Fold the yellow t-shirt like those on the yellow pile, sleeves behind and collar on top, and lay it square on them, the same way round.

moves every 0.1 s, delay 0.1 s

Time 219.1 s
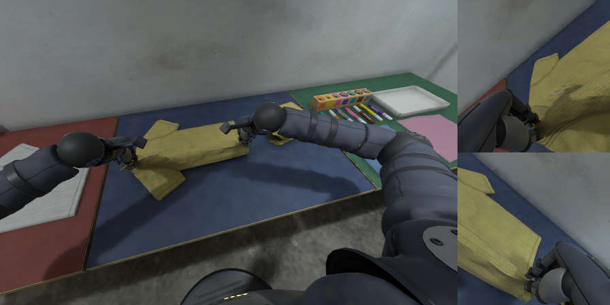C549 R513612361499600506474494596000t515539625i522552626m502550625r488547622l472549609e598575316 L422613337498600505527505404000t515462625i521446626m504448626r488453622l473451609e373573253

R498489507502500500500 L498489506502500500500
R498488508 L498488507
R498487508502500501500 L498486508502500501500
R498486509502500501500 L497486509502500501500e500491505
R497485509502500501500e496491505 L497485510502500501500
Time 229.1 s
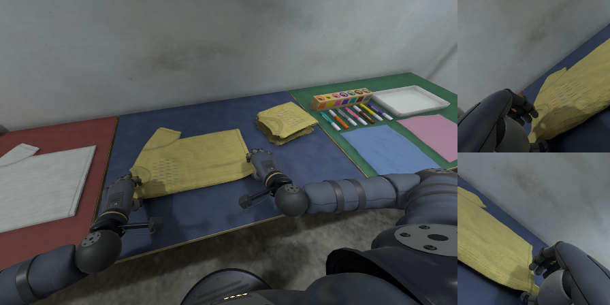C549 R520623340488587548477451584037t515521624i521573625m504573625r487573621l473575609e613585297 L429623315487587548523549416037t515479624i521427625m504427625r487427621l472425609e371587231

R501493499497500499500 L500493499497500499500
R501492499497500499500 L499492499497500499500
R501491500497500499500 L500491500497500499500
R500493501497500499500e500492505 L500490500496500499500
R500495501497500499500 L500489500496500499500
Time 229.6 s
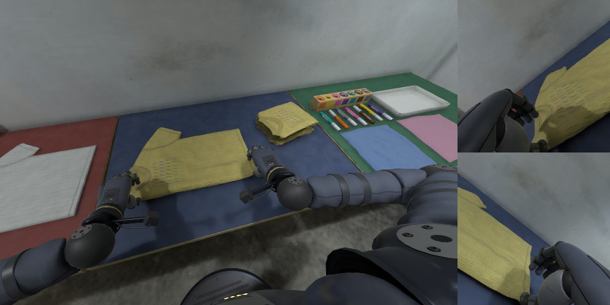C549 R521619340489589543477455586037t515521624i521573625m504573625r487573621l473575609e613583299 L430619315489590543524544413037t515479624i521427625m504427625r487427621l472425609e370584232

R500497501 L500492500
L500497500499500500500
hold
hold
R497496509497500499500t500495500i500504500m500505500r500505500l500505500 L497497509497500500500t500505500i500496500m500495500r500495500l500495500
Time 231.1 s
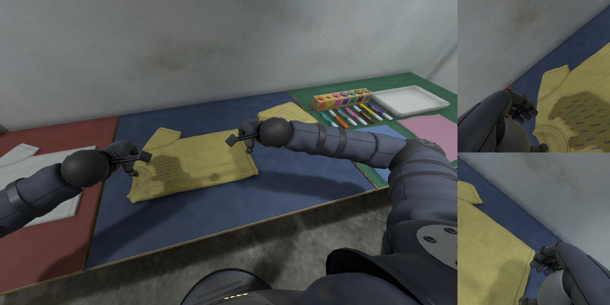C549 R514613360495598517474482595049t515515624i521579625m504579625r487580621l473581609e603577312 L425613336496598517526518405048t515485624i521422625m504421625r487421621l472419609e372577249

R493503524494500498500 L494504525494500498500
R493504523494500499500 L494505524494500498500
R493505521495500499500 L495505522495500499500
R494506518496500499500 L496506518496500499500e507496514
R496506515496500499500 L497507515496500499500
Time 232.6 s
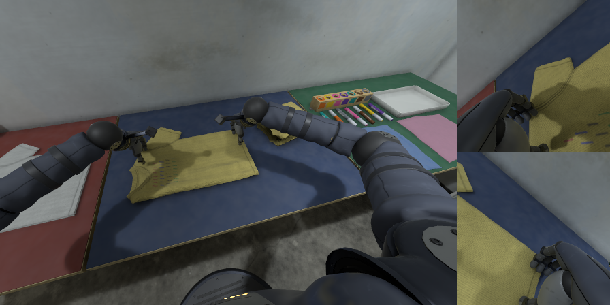C549 R508624379500600499473501596049t515515624i521579625m504579625r487580621l473581609e588579321 L420624355500600500526500403048t515485624i521422625m504421625r487421621l472419609e381578264

R500503500 L500502500
R500505500 L500504500
R500506500 L500506499499499499500
R500506500 L501507499
R500506500 L501506500500500500500
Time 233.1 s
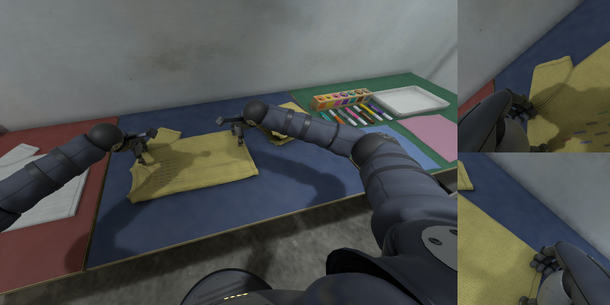C549 R508626379500600499473501596049t515515624i521579625m504579625r487580621l473581609e588580321 L420626354501600499527499404048t515485624i521422625m504421625r487421621l472419609e381579263

R500505500501501500500 L500505500
R500503500 L500503500
R500501500500500500500
hold
hold
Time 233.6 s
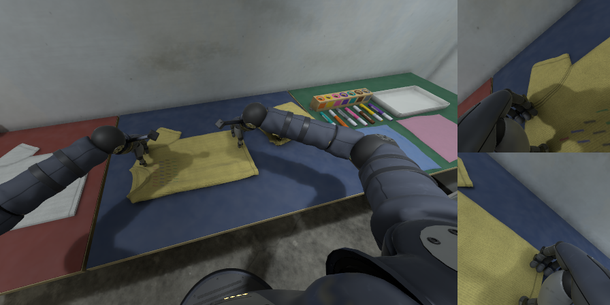C549 R508628379500600500474500597049t515515624i521579625m504579625r487580621l473581609e588581320 L421628354500600499527499404048t515485624i521422625m504421625r487421621l472419609e382580263

L500500500
R500501500 L500501500
R500503500 L500502500
R500504499 L500503500
L500504500i500499500
R500504500 L500505500
L500506500
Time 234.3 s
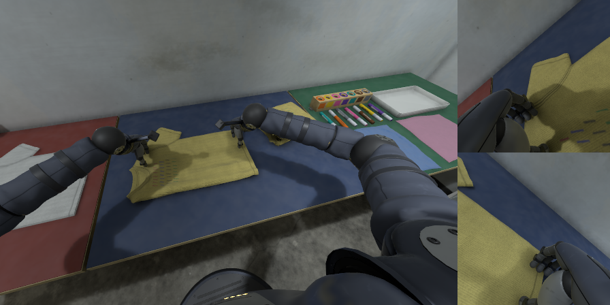C549 R508628379500600500474500597049t515515624i521579625m504579625r487580621l473581609e588582321 L420628355500600500527500404048t515485624i521422625m504422625r487421621l472419609e382580264

R500504500m499500501 Lm500499500
R500505500i500499501 Li501498500
hold
Lt500500501m500499501
hold
Rm500501500 Lm500499501
hold
Lm500498501
Rt501504500i500495499m500496500r500496500l500497500 L500506499t500496500i500503501m500503501r500504500l500504500
R501505499t500505500i500494499m500495500r500495500l500496500 L500505498t500495499i500504500m500505500r500505500
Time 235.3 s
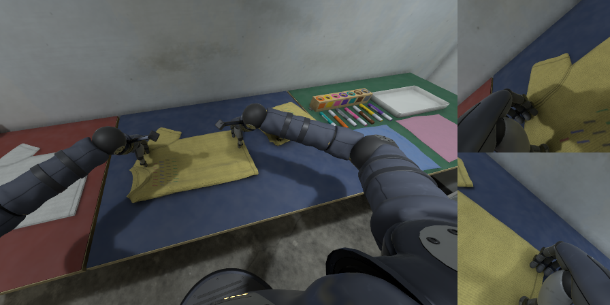C549 R508628379500600501474499597049t515515624i521579626m504579625r487580621l473581609e588582321 L420628355500600500527500404048t515485625i521422625m504422625r487421621l472419609e382580264

R501504498 L501505497t500494500i500505500l500504500
R501504497t500504500i500496500m500495500r500495500l500496500 L501505497i500506500m500506500r500505500l500504500
R501504497t500504500i500496500m500495500r500496500l500496500 L500505496t500496500m500505500r500505500l500505500
R502504497t500504500i500496500r500496500l500496500 L500505496t500495500i500505500m500505500
R502504496t500504500i500496500m500495500r500496500l500496500 L501505496t500495500i500506500m500505500r500504500l500505500
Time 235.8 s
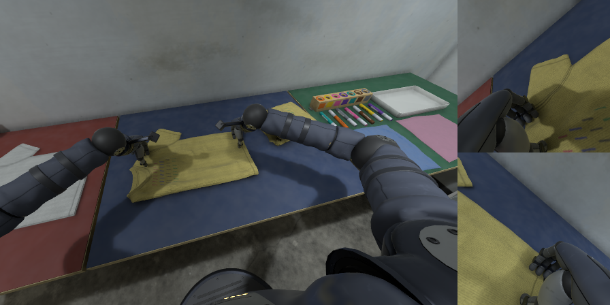C549 R508628378500600500474500596037t515520624i521572625m504572625r487573621l473576609e589582320 L421628354500600500527500404037t515480625i521427626m504428625r487428621l472425609e381580263

R501504496t500504500i500496500m500495500r500496500l500496500 L501505496t500495500i500506500m500505500r500504500l500505500
R501504497t500503500i500496500r500496500l500496500 L500505496t500495500i500506500m500505500r500504500l501505500
R501503497t500503500i500496500m500495500r500496500l500495500 L500505496t501495500i500506500m500505500r500504500l501506500
R502503497t500503500i500496500m500496500r500496500l500495500 L500504496t501494500i500506500m500505500r500504500l500506500
R502504497t500503500i500496500m500495500r500496500l500495500 L500504496t500494500i500506500m500505500r500504500l500505500
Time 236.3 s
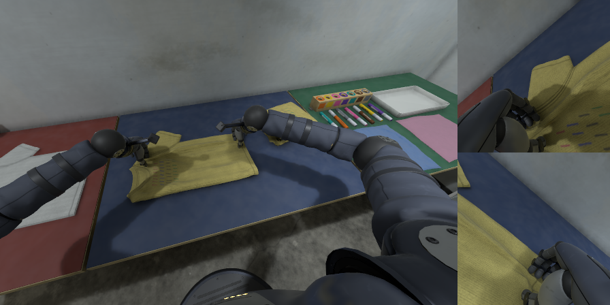C549 R509628376500600500474500597025t515526624i521567625m504566625r488567621l472569609e590582320 L421628352500600500527500404023t515473625i521435626m504435625r487434621l473433609e381580262

R502504497t500503500i500496500m500495500r500496500l500495500 L501505496t500494500i500507500m500505500r500504500l500505500
R502504496i500496500r500496500l500494500 L501505496t500494500i500507500m500505500r500504500l500506500
R501504496t500503500i500496500m500495500r500496500l500494500 L500505496t500494500i500507500m500505500r500504500l500506500
R501504496i500496500m500495500r500496500l500494500 L500505496t500493499i500508499m500505500r500504500l500506500
R501504496t500503500i500496500m500495500r500496500l500494500 L501505496t500493499i500508499m500505500r500504500l500506500
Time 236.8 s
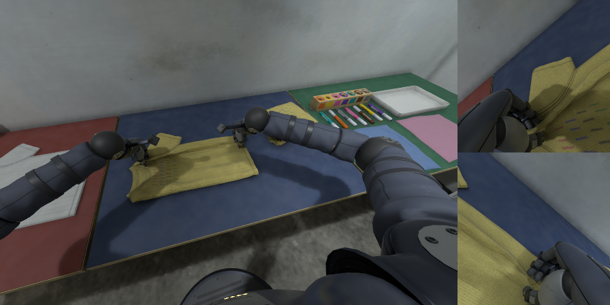C549 R509628375500600500474500597014t515531624i521561625m504559625r488561621l472561610e591582319 L422628351500600500527500404008t515466625i521443626m504443625r487440621l472442609e380581261

R502504497t500503501i500496500m500495500r500496500l500494500 L501505495t500493499i500508498m500505500r500505500l500506500
R502504497i500496500m500495500r500496500l500494500 Li500506499m500505500r500505500l500506500
Rt500504500i500496500m500495500r500496500l501494500 L500505497t500498499i499502499m500506499r500505500
Rt500505500i500495500m500495500r500496500 Lt501489497i499507498m500503499r500507500
R500505499t500506500i500495500m500494500r500496500 Lt502473490i498514494m500506496
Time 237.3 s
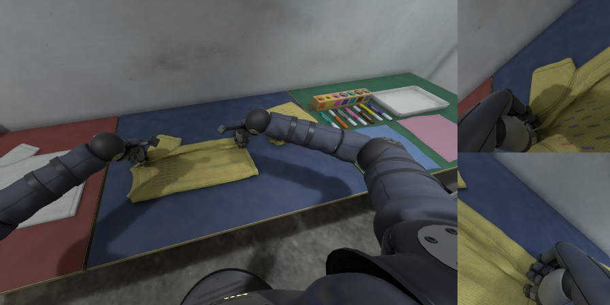C549 R510628373500600500474500597005t515535625i521556625m504553626r487555621l472552610e591582319 L422628349500600500526500404001t515464626i522448626m504448626r487447622l472450610e380581260

Ri500494500r500495500 Lt505461481i498521490m501509494
Rt500502499i500493499m500498499r500495500 Lt505459478i497524489m501511494
Rt500511497m501495498
Rt502527490i499487494m501491495
Rt504539482i498481491m501487494
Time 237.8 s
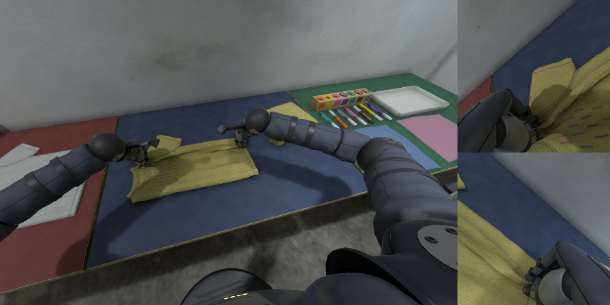C549 R510628374500600500474500597002t515534625i521551626m504550626r487548621l473549610e591582319 L422628349500600500526500404000t515462625i521448626m504447626r487453622l472451610e380581260

Rt505543478i498478489m501486493 Lt505460478
hold
hold
hold
R501506500
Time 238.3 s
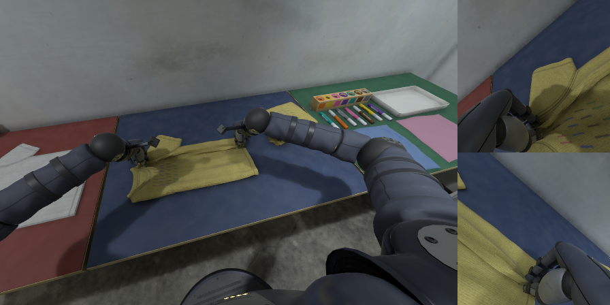C549 R510628373500600500474500596000t516536625i520552626m506551627r487547621l473549610e591582319 L422628349500600500526500404000t515462625i522448626m504447626r487453622l472451610e380581261

R501504499m499485492 L499503499
R502499498 L499497497
R503493496498500500500 L500490496498500500500
R504487495i498477489 L501485495
R504484494499500499500 L502482493
R503484493 L502483492499500500500
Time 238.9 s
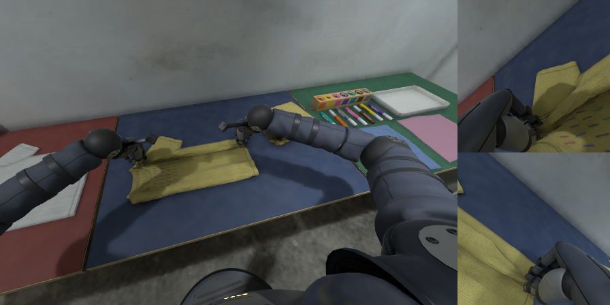C549 R511624371500600498474502596000t516537625i521552626m504550627r487547621l473549610e593581318 L423624347500600498526498404000t515461625i522448626m504447626r487453622l472451610e379579260

R502484493499500500500t504541478 L502483492
R503485492498500500500 L502483492498500500500
R503485492 L503483491
R503485490498500499500 L503483490498500499500
R503484490 L503483489
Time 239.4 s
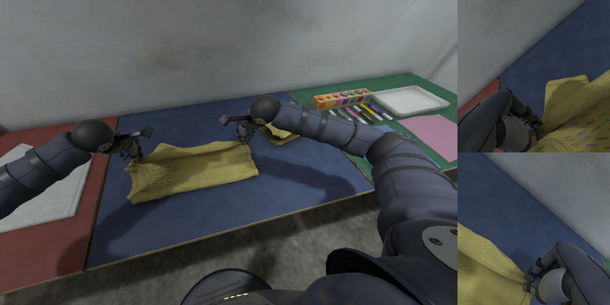C549 R512616367501600496474504596000t517538625i522552626m504550627r487547621l473549610e595577318 L424614342500600496526496404000t515461625i522448626m504447626r487453622l472451610e377576259

R503484489498500500500 L503482488498500499500
R504484488498500500500 L504482487
R505484486498500499500 L505482487498500500500e497489500
R505485486498500499500 L505483486498500500500
R504487487498500499500 L504484486498500500500
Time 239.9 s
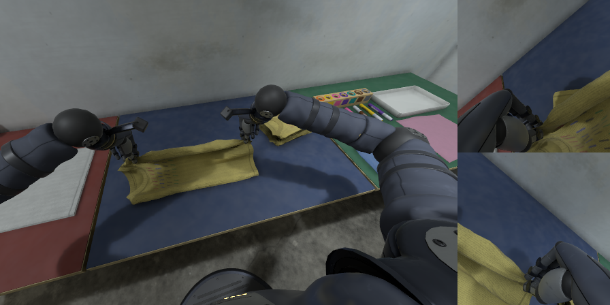C549 R515607360502600493474507596000t517538625i522552626m504550627r487547621l473549610e597574318 L426605335502600493527493404000t515461625i522448626m504447626r487453622l472451610e376572259

R504488487498499499500 L504486485498500499500
R504489487498500499500 L504487486498500499500
R504491487498500500500 L504488486498500500500
R504492487498500500500 L504488486498500500500
R504492487498500499500 L504489487498500499500
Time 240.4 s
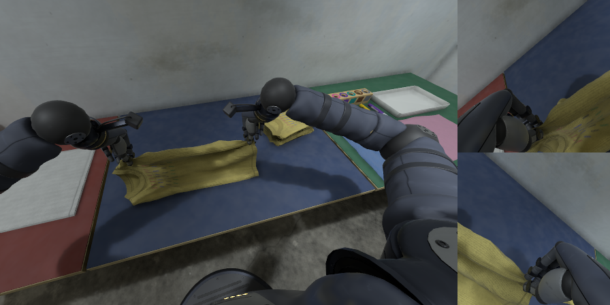C549 R517602353503599490474510596000t517538625i522552626m504550627r487547621l473549610e599571318 L429598328502599490527490404000t515461625i522448626m504447626r487453622l472451610e374568258

R503492487498500499500e504492500 L505490487498500499500
R504493487498500500500e506493498 L504492486497500500500
R504495487498500500500 L504492486498500500500
R504496488498500499500 L504493487498500499500
R502498492 L503496492
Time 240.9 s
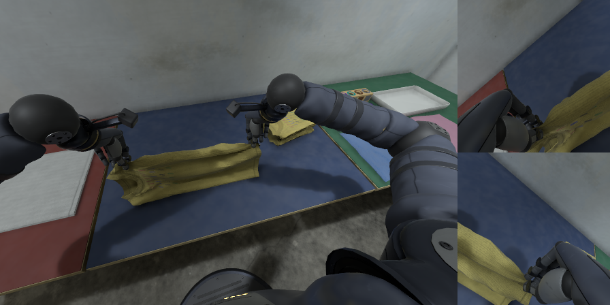C549 R519598346503599487474514596000t517538625i522552626m504550627r487547621l473549610e601568317 L431593320503599487527486405000t515461625i522448626m504447626r487453622l472451610e373566257

hold
L500500500
hold
hold
R500499500
hold
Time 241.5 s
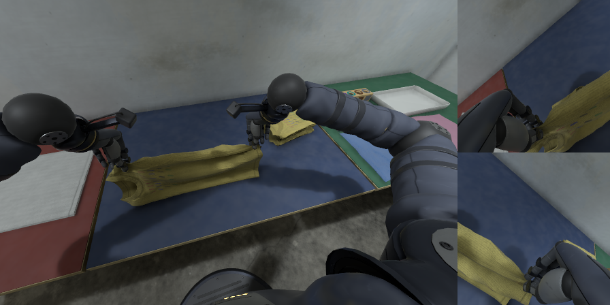C549 R519598345504599486474515595000t517538625i522552626m504550627r487547621l473549610e601568317 L431592319504599485527485405000t515461625i522448626m504447626r487453622l472451610e373565257

hold
hold
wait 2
R501498497497500500500 L501498496498501500500
R502495494494500499500 L503496492495501499500
R503495493494500498500 L503495490494500498500
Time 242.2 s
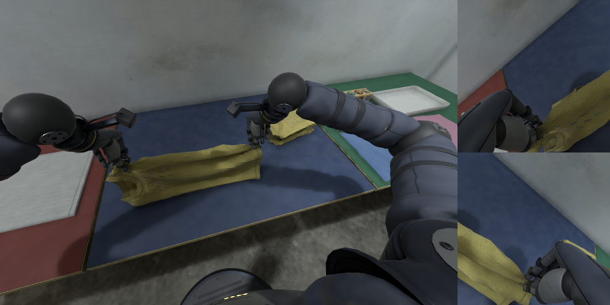C549 R519597344504599484474516595000t517538625i522552626m504550627r487547621l473549610e601568317 L432592318504599484526484405000t515461625i522448626m504447626r487453622l472451610e373565257

R502496494494500498500 L502496491494500498500
R502498494494500498500 L502498492494500499500
R501499495495500499500 L502500493495500499500
R502500495496500499500 L502501494495500499500e500494501
R502500495496500499500 L502501494496500499500e498491499
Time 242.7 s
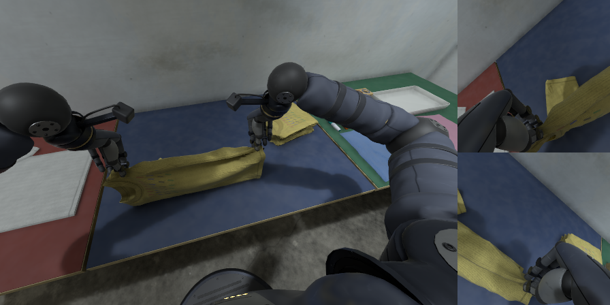C549 R520595341507596474475527593000t517538625i522552626m504549627r487547621l473549610e600567318 L433590313507596474525474407000t515461625i522448626m504447626r487453622l472451610e374564258

R502500496496500499500 L501501495497500499500e499491499
R501500497497500499500 L501501495497500499500e499494499
Le500496500
hold
hold
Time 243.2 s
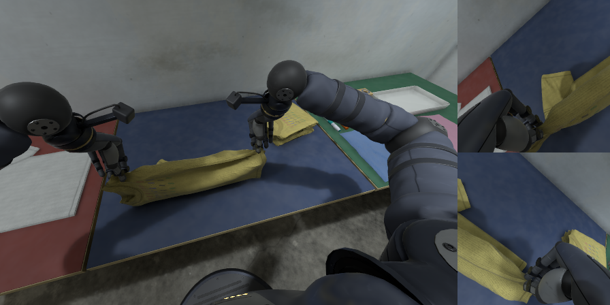C549 R521596339508595469475532591000t517539625i522552626m504550627r487547621l473549610e599567318 L434591311508595469525468409000t515461625i522448626m504447626r487453622l472451610e373561258

hold
hold
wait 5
R500503499499500500500 L500504499499500500500
R500505499 L500507499498500499500
R501506500498500499500 L500508499
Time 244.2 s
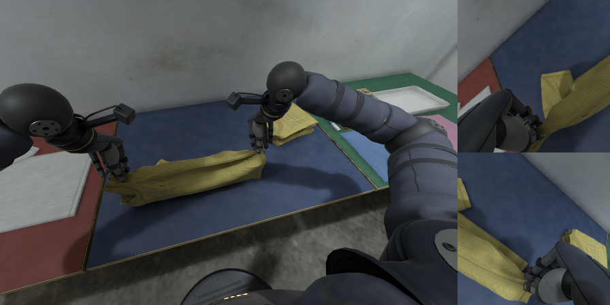C549 R521597338508594468475533591000t517539625i522552626m504550627r487547621l473549610e599567318 L434592311508594468525467409000t515461625i522448626m504447626r487453622l472451610e373561258

R500505500 L500508500499500499500
R500506500498499500500 L500508500499500500500
R500506500 L500508500498500500500
R500506501499500499500 L500507502
R499505502498500499500 L499507504498500499500
